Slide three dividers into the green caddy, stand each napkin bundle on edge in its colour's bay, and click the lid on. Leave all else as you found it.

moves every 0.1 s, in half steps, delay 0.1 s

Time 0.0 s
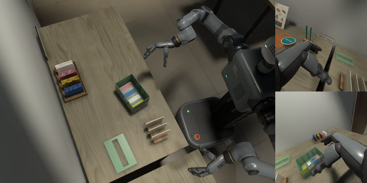C566 R541772416465566434408490539096t517487622i529606624m506607625r482607621e623780507 L587781285436567538544491590096t517513622i529394624m506393625r482393621e706787270

hold
R502502496499502497500t500506502i499494501m500494500r501494500
R502502492495508496500t500511502i499489501m500488500r501488500
R501504483491514491500t500511501i499489501m500488500r501488500
R502506477488520488500t500512500i499488500m500488500r501489500
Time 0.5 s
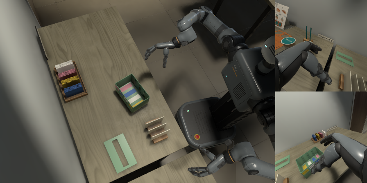C566 R541772415464566434410493543087t517495624i528597625m506599625r483598621e622779507 L587781285436567538544491590096t517513622i529394624m506393625r482393621e706787270

R503506470485524484500t500510500i499488500m500488500r501488500
R505508467484528483500t500511500i499489500m500488500r501488500
R506508465484528483500t500513500i499489500m500488500r501488500
R506508465484528483500t500512500i499488500m500488500r501488500
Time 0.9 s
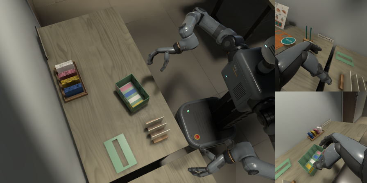C566 R541774408459562434420509559060t517507624i527584625m506585625r484584621e613778502 L587781285436567538543491590096t517513622i529394624m506393625r482393621e706787270

R505508467484528482500t500510500i499488500m500488500r501488500
R505508467484528482500t500509500i499488500m500488500r501488500
R503508466484528483500t500509500i499494500m500490500r500495500
R506508465482528482500t500510500i499494500m500495500r500494500e453496449
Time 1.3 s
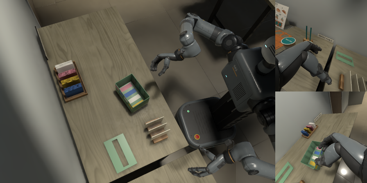C566 R542775401453560435436528572034t517520624i526570625m506570625r485570621e601779492 L587781285436567538543491590096t517513622i529394624m506393625r482393621e706787270

R506508465482528482500t500502499i500496499e459476456
R505508467484530482500t501514496i499488497m500494498e461466461
R505508467484530482500t500502500i500499500m500498500e463464460
R505508467484528483500t501511498i500495499m500497499e470466466
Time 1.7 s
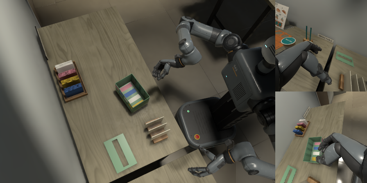C566 R543777394447558439458545579016t517530622i525561623m506564624r486566621e591776482 L587781285436567538543491590096t517513622i529394624m506393625r482393621e706787270

R503508466482528482500t499495502i500505502m500502501e473466463
R504508469482528482500t499497501i500503501e477466465
R505508467482528482500e479466461
R505508467484528482500e480470464
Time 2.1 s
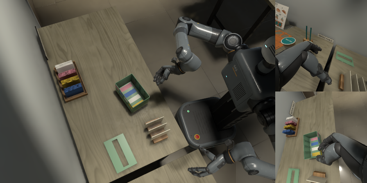C566 R543779387441557443482559578019t517529623i525564625m506565625r486566621e585768474 L587781285436567538543491590096t517513622i529394624m506393625r482393621e706787270

R503508466484528482500e481470465
R503508466482528482500e484470468
R505506467482528482500e489466468
R504506469482528482500e490466469
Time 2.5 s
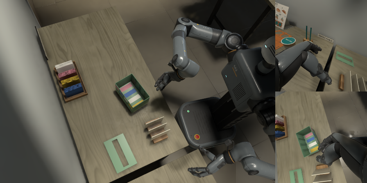C566 R544781379437558448507570571020t517529624i525565625m506565625r486566621e581761466 L586780285436567538543491590096t517513622i529394624m506393625r482393621e706787270

R504508469482528482500e492470470
R505508467482528482500e493476472
R503508466484528483500
R503508466484528483500
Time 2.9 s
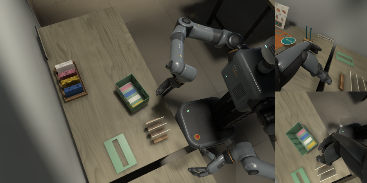C566 R545782372434560455531576557020t517529624i525565625m506565625r486566621e580755460 L587780285436567538543491590096t517513622i529394624m506393625r482393621e706787270

R503508466482528482500
R503506466482528482500
R503506466482528482500
R505506467482528482500
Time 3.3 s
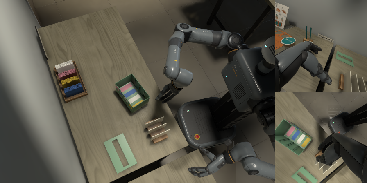C566 R545784365434564461552577538020t517529624i525565625m506565625r486566621e578757452 L587781285436567538543491590096t517513622i529394624m506393625r482393621e706787270

R505508467482528482500
R503508466484528483500
R502506468484528483500
R502506468481528484500
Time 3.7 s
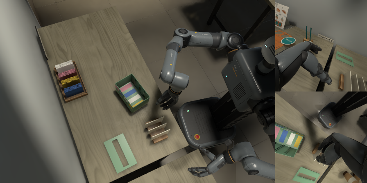C566 R546786358435568467567572515020t517529624i525565625m506565625r486566621e577761446 L587781285436567538543491590096t517513622i529394624m506393625r482393621e706787270

R503508466481530484500
R503508466482528482500
R503506466482528482500
R503506466482528482500
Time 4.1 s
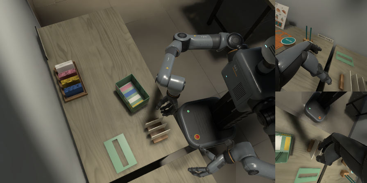C566 R546788350437572471577563489020t517529624i525565625m506565625r486566621e577764441 L587781285436567538543491590096t517513622i529394624m506393625r482393621e706787270

R502506468484528483500
R502506468482528482500
R502506468481528484500
R503508466481528484500
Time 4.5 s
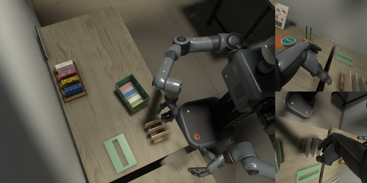C566 R547789343441577475580549465020t517529624i525565625m506565625r486566621e577767437 L587781285436567538544491590096t517513622i529394624m506393625r482393621e706787270

R502508468482528482500
R503506466482528482500
R502506468484528483500
R504508469484528483500
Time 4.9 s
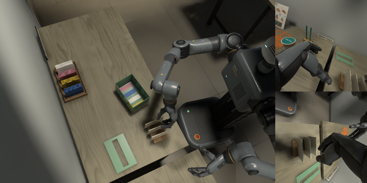C566 R547791336446581476575533442020t517529624i525565625m506565625r486566621e578771435 L587781285436567538544491590096t517513622i529394624m506393625r482393621e706787270

R502508468482528482500
R502506468481528484500
R502506468483528485500
R502506472483526485500
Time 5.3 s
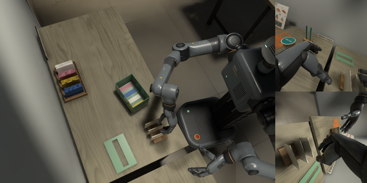C566 R548793329452584477563515424020t517529624i525565625m506565625r486566621e579775433 L587781285436567538544491590096t517513622i529394624m506393625r482393621e706787270

R502506477486520487500
R501504483491514491500
R501502489494510495500
R501502494495506496500
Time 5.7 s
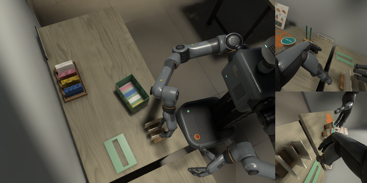C566 R548794324456586476553503415020t517529624i525565625m506565625r486566621e579778431 L587781285436567538544491590096t517513622i529394624m506393625r482393621e706787270

hold
hold
R500502500
R502516501498502499500
R504532502496504498500
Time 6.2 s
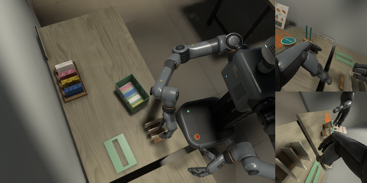C566 R548794324457587475551501414020t517529624i525565625m506565625r486566621e580779431 L587781285436567538544491590096t517513622i529394624m506393625r482393621e706787270

R504550502495504497500
R502558501494504499500
R502558501496502500500
R503552499
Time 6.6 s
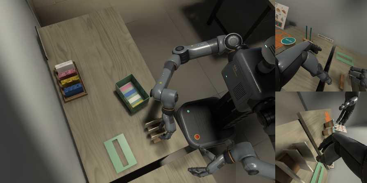C566 R549804324457586474549498413020t517529624i525565625m506565625r486566621e581785434 L587781285436567538544491590096t517513622i529394624m506393625r482393621e706787270

R504544497498500499500
R501532498
R500516500
hold
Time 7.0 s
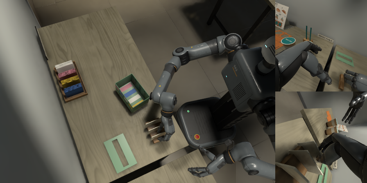C566 R549814323457586473548496413020t517529624i525565625m506565625r486566621e583791435 L587781285436567538544491590096t517513622i529394624m506393625r482393621e706787270

R502500501
Rt500505500i499494500m500495500r500494500
hold
Rt500505500i499494500m500495500
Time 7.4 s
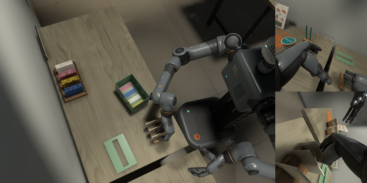C566 R550814323457586473549496413019t517529624i525564625m506565625r486565621e583791435 L587781285436567538544491590096t517513622i529394624m506393625r482393621e706787270

Rt500505500i499493500m500495500r501494500
Rt500504500i499494500m500495500r501494500
Rt500504500i499493499m500495500r501494500
Rt500505500m500494500r500494499
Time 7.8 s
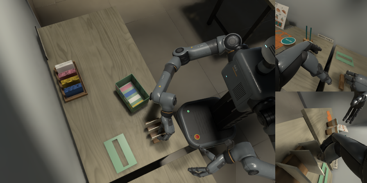C566 R550814323457586473548496413005t517535624i524556625m506558625r487557621e583791435 L587781285436567538544491590096t517513622i529394624m506393625r482393621e706787270

Rt500501499i500497499m500499499r500495500
Rt502513495i499491497m500498498r500495500
Rt503524489i499485493m500495496
Rt504531485i498480491m500492496
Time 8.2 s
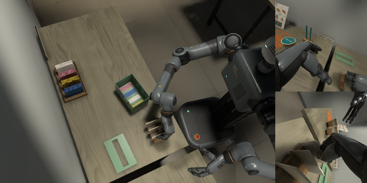C566 R550814323457586473548496413001t517537623i524554625m506554624r487551621e583791435 L587781285436567538544491590096t517513622i529394624m506393625r482393621e706787270

Rr500494497
hold
Ri498480490
Rr500496498
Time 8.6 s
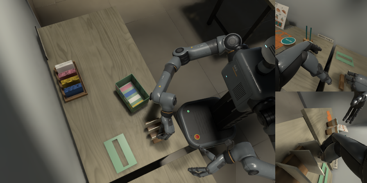C566 R550815323457586473548496413000t516539623i524553625m506553624r487549621e583791435 L587781285436567538544491590096t517513622i529394624m506393625r482393621e706787270

Rr500497499
hold
R499490502
R499474502
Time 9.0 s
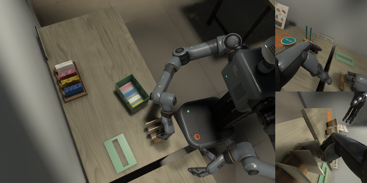C566 R550814323457586473549496413000t516539623i524553625m506553624r487548621e583791435 L587781285436567538544491590096t517513622i529394624m506393625r482393621e706787270

R499452502
R499432502e489472490
R498414504e488464488
R497402505
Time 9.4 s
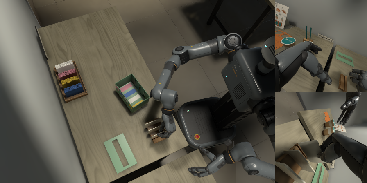C566 R549803324457586472549496413000t516539623i524553625m506553624r487548621e582787435 L587781285436567538544491590096t517513622i529394624m506393625r482393621e706787270

R486410524502498501500
R469428552502496501500
R454456573501494503500
R446480585501492503500
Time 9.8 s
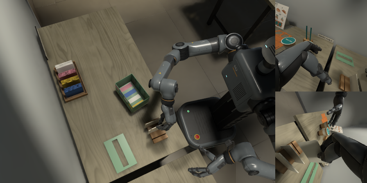C566 R545785331457586472550497414000t516539623i524553625m506553624r487548621e579778436 L587781285436567538544491590096t517513622i529394624m506393625r482393621e706787270

R445496591499492502500
R445500591498494504500
R444500591500494504500
R443498592501492503500
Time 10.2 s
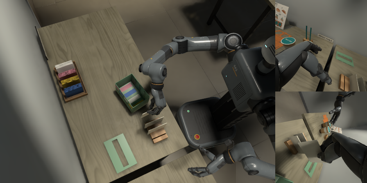C566 R533784351456584469555498417000t516539623i524553625m506553624r487548621e579779447 L586781285436567538544491590096t517513622i529394624m506393625r482393621e706787270

R443498592501492503500
R444502591501492503500e506500529
R444500591501492503500e505498522
R445500591501494503500t505528487
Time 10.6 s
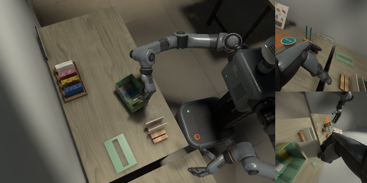C566 R521784371457584466560499420000t516539623i524553625m506553624r487548621e581779455 L587781285436567538544491590096t517513622i529394624m506393625r482393621e706787270

R446498590500494504500
R444498589502494505500
R451498579503494504500
R460500565501494503500
